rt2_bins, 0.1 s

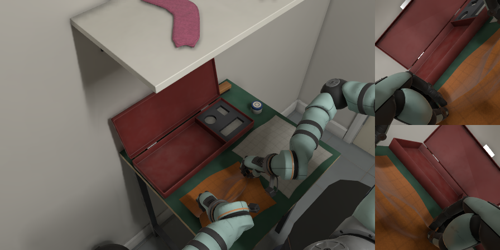R 373 18 60, 7 0 -100, 100 5 7, 0, tips 14 39 102, 18 49 104, 4 48 103. L 377 193 59, 7 -1 -100, -99 10 -8, 0, tips 14 -36 102, 18 -48 105, 3 -48 103. Base. Camera 110 470 919, 49 -40 -77, -67 -74 -4

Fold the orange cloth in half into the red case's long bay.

0 128 128 128 128 128 128 255 128 128 128 128 128 128 128 128 128 128 128 129 128 128 128 255 128 128 128 128 128 128 128 128 128 128 128 128
